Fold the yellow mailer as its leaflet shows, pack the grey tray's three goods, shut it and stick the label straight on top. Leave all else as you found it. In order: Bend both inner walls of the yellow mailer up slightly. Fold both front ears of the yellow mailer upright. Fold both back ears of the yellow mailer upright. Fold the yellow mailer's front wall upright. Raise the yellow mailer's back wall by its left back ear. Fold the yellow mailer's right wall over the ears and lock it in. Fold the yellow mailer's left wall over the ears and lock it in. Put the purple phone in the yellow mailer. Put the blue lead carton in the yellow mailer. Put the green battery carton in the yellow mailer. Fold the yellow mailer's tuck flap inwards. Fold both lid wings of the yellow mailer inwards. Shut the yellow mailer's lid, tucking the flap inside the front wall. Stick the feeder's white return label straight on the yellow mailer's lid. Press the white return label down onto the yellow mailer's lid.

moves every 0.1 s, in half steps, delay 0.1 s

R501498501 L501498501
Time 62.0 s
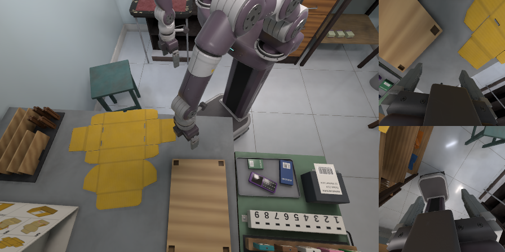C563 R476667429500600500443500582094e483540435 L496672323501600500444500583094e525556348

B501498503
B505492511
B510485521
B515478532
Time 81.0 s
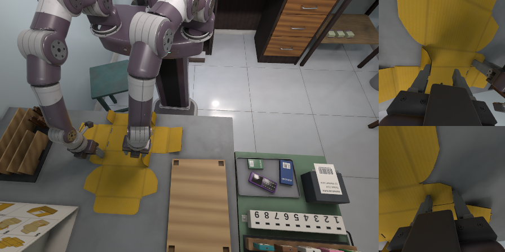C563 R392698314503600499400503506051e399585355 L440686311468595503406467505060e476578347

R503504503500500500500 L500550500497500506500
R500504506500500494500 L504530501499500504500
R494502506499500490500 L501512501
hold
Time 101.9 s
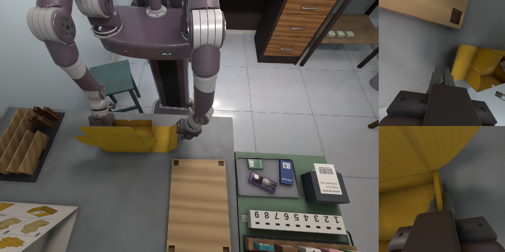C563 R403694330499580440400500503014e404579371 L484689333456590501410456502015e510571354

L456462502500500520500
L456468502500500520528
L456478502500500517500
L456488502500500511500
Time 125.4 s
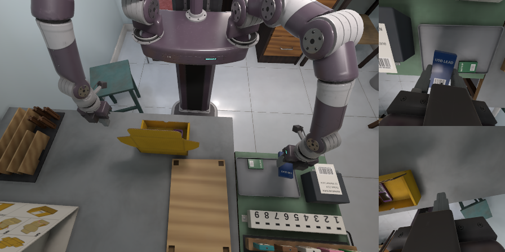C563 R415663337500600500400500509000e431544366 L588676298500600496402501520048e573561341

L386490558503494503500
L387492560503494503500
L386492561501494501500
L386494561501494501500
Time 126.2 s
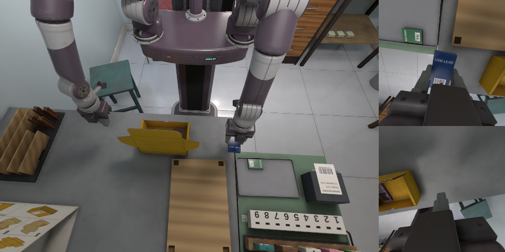C563 R415663337500600500400500509000e431544366 L538672322501600496401501510048e539548349

L377496539
L374496530
L373498520500500503500
L373500514
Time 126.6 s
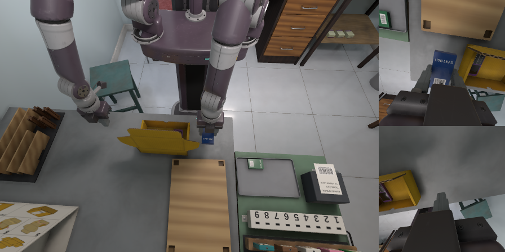C563 R415663337500600500400500509000e431544366 L511671329501600497400501508048e521549355

L373500512
L371498507
L373500506
L376502506
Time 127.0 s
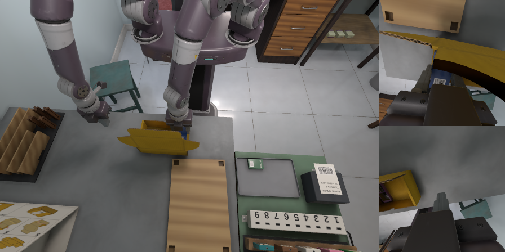C563 R414663337500600500400500509000e431544366 L484672331501600497400502508048e505555360

L380514505
L395524506
L436518504
hold
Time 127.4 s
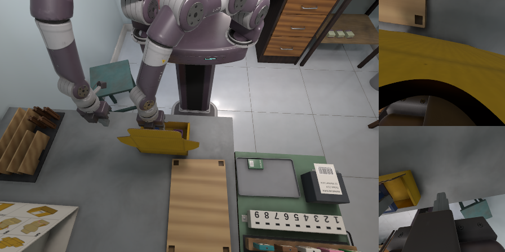C563 R414663337500600500400500509000e431544366 L460676332501600497400502508048e495566363

L499498501500500503500
hold
L501502501
L500528497
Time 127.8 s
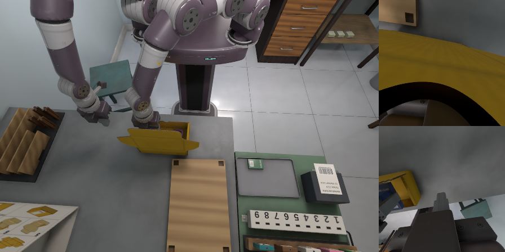C563 R415663337500600500400500509000e431544366 L459676332500600497400500508048e495566363

L499554496
L500570497
L501574501
L501558501
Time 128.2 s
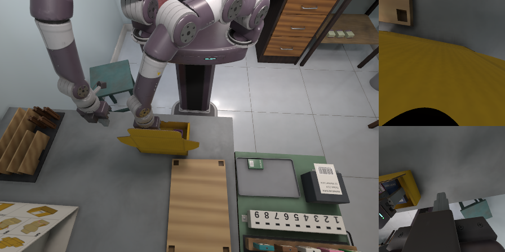C563 R414663336500600500400500509000e431544366 L458689331501600497400501508048e492579361

L501534501
L503518503
L501508501
hold
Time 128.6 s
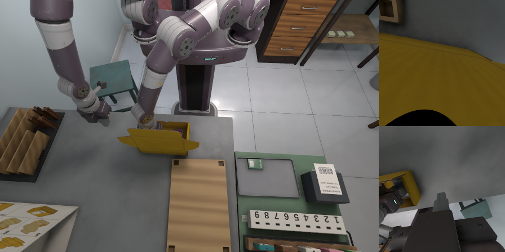C563 R414663337500600500400500509000e431544366 L458696331500600497400500508048e492583360

hold
L503500503501500501510
L503500503501500501508
hold
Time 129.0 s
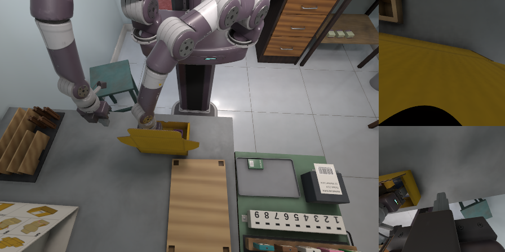C563 R414663337500600500400500509000e431544366 L458696331500600497400500508059e492584360

hold
L501494501
L501470501
L501440501
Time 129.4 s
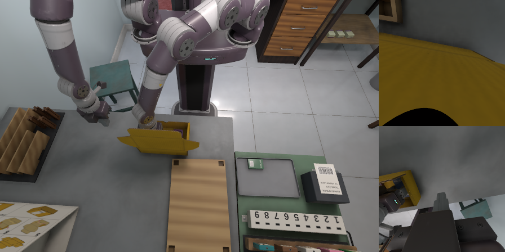C563 R414663337500600500400500509000e431544366 L458695331500600497400500508056e492581360

L501412501
L511404503500500500530
L555432501
L603468498
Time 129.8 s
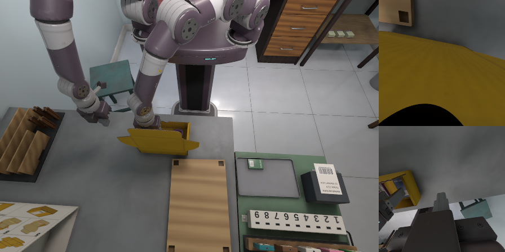C563 R414663337500600500400500509000e431544366 L460678331499600496400499508086e497565362

L624486497
L626490498500500497500
L626490498
L626488498501498499500
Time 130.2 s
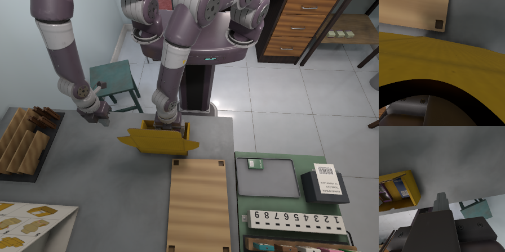C563 R415663336500600500400500509000e431544366 L486675330499600497400499508086e510555358

L627490497
L627490491500498497500
L624492483501498496500
L624494474
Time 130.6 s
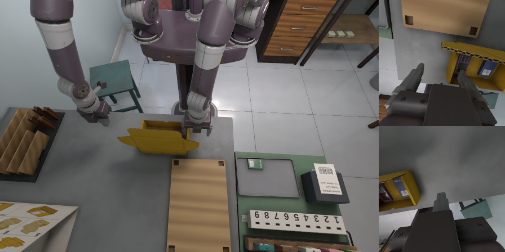C563 R415663337500600500400500509000e431544366 L513672328499600497400499507086e527550353

L623496464501498499500
L619498457
L614500447500498497500
L612500442501498496500
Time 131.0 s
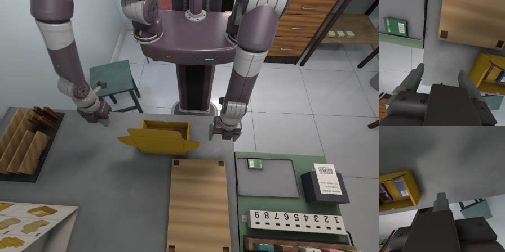C563 R415663336500600500400500509000e431544366 L538672320499600499400499506086e545550347

L612502439
L609506439500498497500
L599522443
L583534453
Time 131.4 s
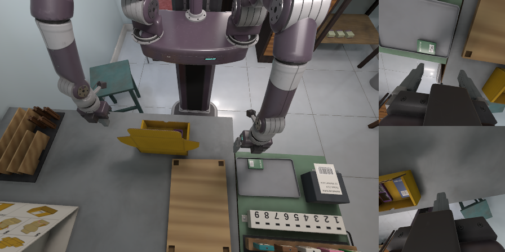C563 R415663336500600500400500509000e431544366 L561674306499600500400499505086e560558342

L552524473
hold
L503498500499498499500
hold
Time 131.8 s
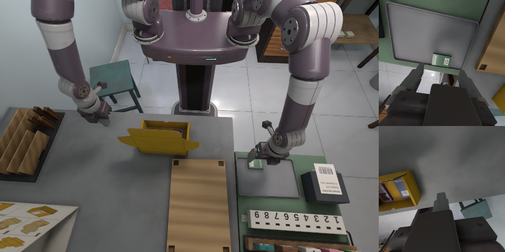C563 R415663336500600500400500509000e431544366 L570678301500600500400500505086e564562340

hold
L501538501500502500491
L503574503
L501576501
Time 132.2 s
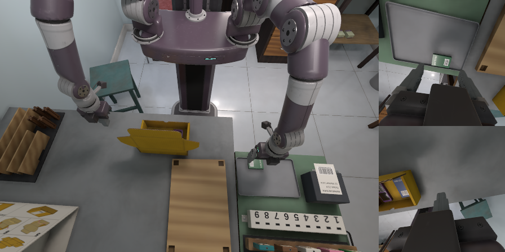C563 R415663337500600500400500509000e431544366 L570684302500600501400500505077e564569338

L500564503
L500542503
L500524503
L500510503
